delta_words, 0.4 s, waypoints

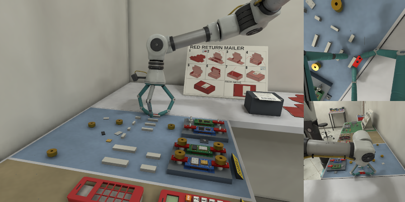R 8 315 742, -5 99 -14, 23 14 96, 42, tips 0 -27 168, 24 13 168, -24 13 168. Base. Camera 298, 0 30 95, 100 -2 0

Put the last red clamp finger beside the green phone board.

R down 1 away 1 close 19t500505497i493496497m507496497 B500500500
